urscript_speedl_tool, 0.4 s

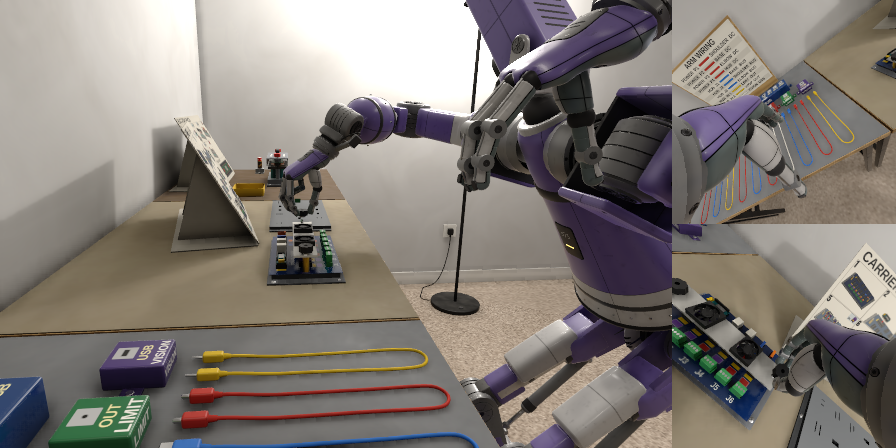R -76 233 982, 0 100 0, -95 0 -30, 19, tips 15 27 124, 24 60 125, 6 61 125, -11 44 55. L 178 58 394, 0 100 0, 99 0 11, 96, tips 15 12 123, 21 -106 124, 4 -106 125, -13 -107 122. Base. Camera 317, 0 26 96, 100 -1 0

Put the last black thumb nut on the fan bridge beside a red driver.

speedl(in_tool([0.003, 0.003, 0.010, 0.00, 0.00, 0.00]), a=5) # right
rq_move(245) # right
set_thumb([0.000, 0.000, 0.000]) # right
set_index([0.000, 0.000, 0.000]) # right
set_middle([0.000, 0.000, 0.000]) # right
set_ring([0.000, 0.000, 0.000]) # right
speedl(in_tool([0.000, 0.000, 0.000, 0.00, 0.00, 0.00]), a=5) # left
rq_move(0) # left
set_thumb([0.000, 0.000, 0.000]) # left
set_index([0.000, 0.000, 0.000]) # left
set_middle([0.000, 0.000, 0.000]) # left
set_ring([0.000, 0.000, 0.000]) # left
set_base([0.000, 0.000, 0.000])
